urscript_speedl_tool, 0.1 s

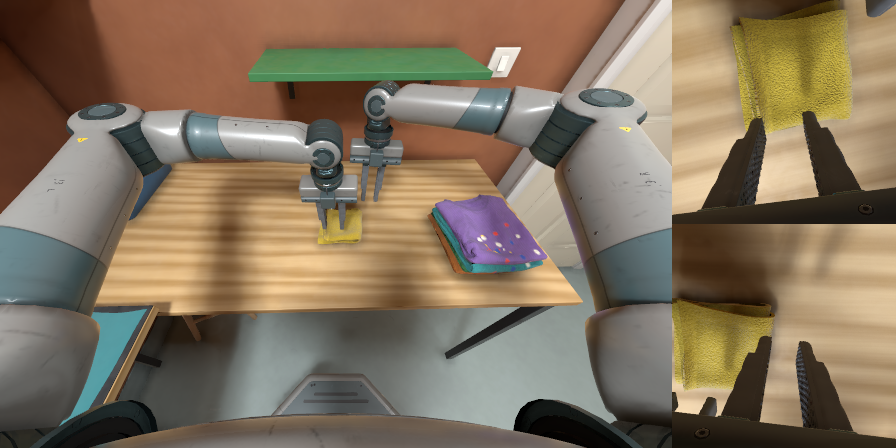R 100 453 504, -1 100 -9, 100 0 -9, 25. L -8 475 414, 6 99 11, 100 -5 -7, 37. Base. Head 0 49. Camera 554, 0 75 66, 100 0 0

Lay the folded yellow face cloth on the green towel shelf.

speedl(in_tool([-0.016, 0.178, -0.042, 0.07, 0.08, 0.18]), a=5) # right
rq_move(205) # right
speedl(in_tool([0.008, 0.029, 0.003, 0.14, -0.03, 0.00]), a=5) # left
rq_move(181) # left
set_base([0.000, 0.000, 0.00])
set_head([0.00, 0.00])
